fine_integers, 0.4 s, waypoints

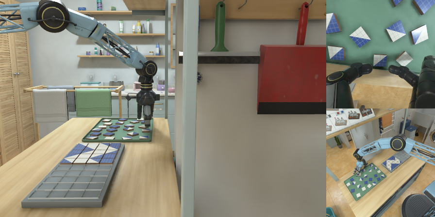R 823 482 43, -1 4 -100, -24 97 4, 39, tips 0 -32 158, 30 118 162, 0 30 160, -30 118 162. Camera 1041 -839 364, -10 98 -18, 99 10 0
82261,48209,4278,3774,-31123,-637,3873,0,-3232,15783,3035,11847,16238,0,2971,15986,-3034,11846,16239

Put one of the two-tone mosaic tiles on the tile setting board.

81926,48073,1381,3461,-31166,-583,3901,0,-3200,15775,3034,12449,15640,0,3001,15998,-3034,12448,15641
